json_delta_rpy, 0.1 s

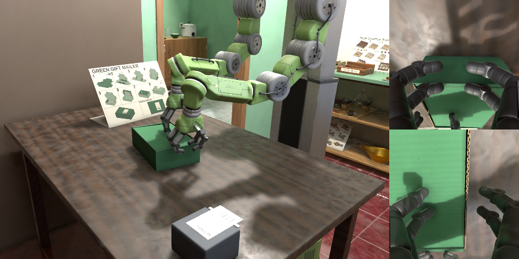R 504 -34 91, 2 1 -100, -100 -1 -2, 76, tips 18 -46 147, 18 46 146, -18 46 146, -18 -43 146. L 547 127 74, 1 -25 -97, 100 1 0, 31, tips 18 24 131, 18 -23 130, -18 -23 131, -18 24 131. Base. Camera 1003 1071 544, -43 -83 -35, -89 45 2

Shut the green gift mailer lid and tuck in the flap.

{"right": {"position": {"x": 0.9, "y": -3.1, "z": 10.8}, "grip": 0.58, "middle": {"middle_x": 0.0, "middle_y": 1.2, "middle_z": 0.0}}, "left": {"position": {"x": 0.7, "y": 3.2, "z": 12.5}, "rotation": {"roll": -0.2, "pitch": 0.3, "yaw": 0.2}, "grip": 0.18, "thumb": {"thumb_x": 0.0, "thumb_y": -4.1, "thumb_z": -1.0}, "index": {"index_x": 0.0, "index_y": 7.1, "index_z": -3.0}, "middle": {"middle_x": 0.0, "middle_y": 6.3, "middle_z": -2.9}, "ring": {"ring_x": 0.0, "ring_y": -6.8, "ring_z": -3.0}}}
